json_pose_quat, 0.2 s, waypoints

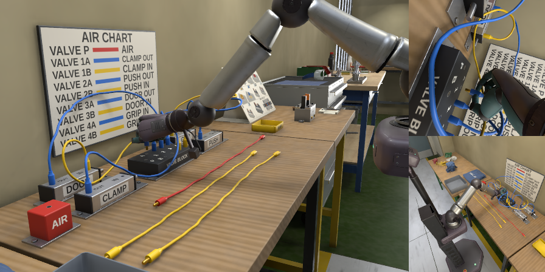R 797 93 88, 71 -55 -43, 61 79 0, 3, tips 19 33 107, 19 56 109, 6 45 62, -10 42 56, -22 42 51. Base. Camera 126 967 366, 45 -86 -24, -89 -46 -2
{"arm": {"position": [0.797, 0.093, 0.088], "rotation": [0.504, 0.275, 0.800, -0.172], "gripper": 0.003, "thumb": [0.019, 0.033, 0.107], "index": [0.019, 0.056, 0.109], "middle": [0.006, 0.045, 0.062], "ring": [-0.010, 0.042, 0.056], "little": [-0.022, 0.042, 0.051]}, "base": [0.000, 0.000, 0.000]}

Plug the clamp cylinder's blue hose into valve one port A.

{"arm": {"position": [0.798, 0.094, 0.081], "rotation": [0.496, 0.276, 0.805, -0.171], "gripper": 0.000, "thumb": [0.019, 0.049, 0.097], "index": [0.023, 0.037, 0.097], "middle": [0.006, 0.045, 0.063], "ring": [-0.011, 0.042, 0.056]}}
